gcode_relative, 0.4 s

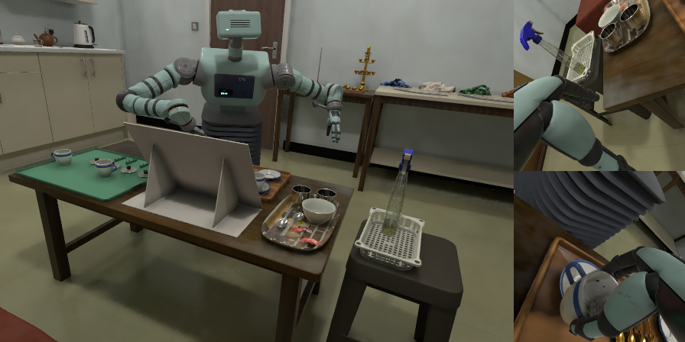R 450 -156 91, 0 0 -100, -68 73 0, 52, tips 13 8 105, 17 72 105, 3 73 105. L 450 420 165, 0 0 -100, -100 0 0, 81, tips 13 11 103, 18 -89 104, 3 -89 105. Base. Camera 1735 -55 497, -93 11 -36, 10 99 6

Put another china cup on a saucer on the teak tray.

T1 G91 G1 X-18.9 Y30.1 Z0.2 A0.0 B-0.1 C21.9 S37.5
T2 G91 G1 X0.1 Y0.3 Z-0.3
